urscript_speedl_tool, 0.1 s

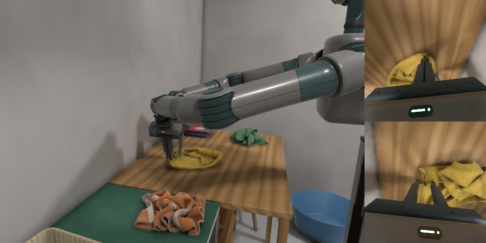R -28 461 1241, -2 100 -7, 97 0 -23, 38. L -47 432 1111, 11 93 35, -96 0 29, 3. Base. Camera 1254, 0 24 97, 100 -1 0

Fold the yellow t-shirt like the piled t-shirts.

speedl(in_tool([0.001, 0.001, 0.008, 0.00, 0.00, 0.00]), a=5) # right
rq_move(178) # right
speedl(in_tool([0.000, 0.000, 0.000, 0.00, 0.00, 0.00]), a=5) # left
rq_move(255) # left
set_base([0.000, 0.000, 0.00])
